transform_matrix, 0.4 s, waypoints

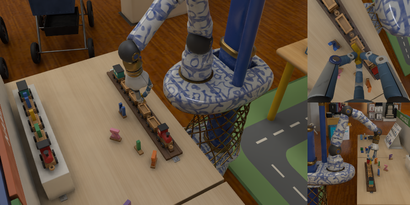R 378 81 954, -20 -11 -97, -46 89 0, 9, tips 0 -12 147, 10 6 146, -10 7 147. Base. Camera 765 905 1796, -34 -63 -70, -88 47 0
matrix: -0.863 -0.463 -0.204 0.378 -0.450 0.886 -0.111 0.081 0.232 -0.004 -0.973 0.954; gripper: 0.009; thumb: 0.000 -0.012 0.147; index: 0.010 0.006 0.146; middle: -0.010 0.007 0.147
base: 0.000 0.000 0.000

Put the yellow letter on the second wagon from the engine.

matrix: -0.862 -0.463 -0.205 0.368 -0.448 0.886 -0.118 0.080 0.236 -0.010 -0.972 0.929; gripper: 0.000; thumb: 0.000 -0.006 0.144; index: 0.007 0.005 0.145; middle: -0.004 0.001 0.143
